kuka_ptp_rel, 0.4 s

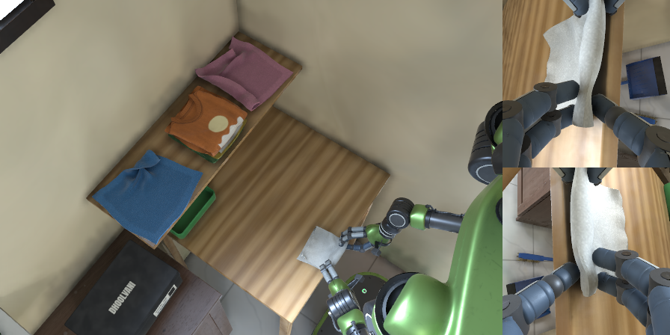R joints -13 -36 106 26 -61 -21, 291 -75 826, 65 53 -54, 64 0 77, 11, tips 0 -14 146, 12 14 147, -12 14 147. L joints -34 -34 105 20 -55 2, 292 28 826, 66 -53 -54, -64 0 -77, 6, tips 0 11 146, 12 -14 147, -12 -10 147. Torso joints 737. Base. Camera 187 497 2493, 29 -34 -90, -81 -58 -4

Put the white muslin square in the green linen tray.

R: PTP_REL {A1 -0.62, A2 -0.19, A3 -0.64, A4 0.13, A5 1.00, A6 0.18}
R: GRIP(0.0)
R: SET_thumb({thumb_x 0.0, thumb_y 5.4, thumb_z 0.1})
R: SET_index({index_x 0.0, index_y -6.5, index_z 0.2})
R: SET_middle({middle_x 0.0, middle_y -5.4, middle_z 0.1})
L: PTP_REL {A1 -0.70, A2 0.01, A3 -0.78, A4 -0.03, A5 0.95, A6 0.44}
L: GRIP(0.0)
L: SET_thumb({thumb_x 0.0, thumb_y -3.8, thumb_z -0.6})
L: SET_index({index_x 0.0, index_y 5.4, index_z -0.1})
L: SET_middle({middle_x 0.0, middle_y 5.4, middle_z -0.5})
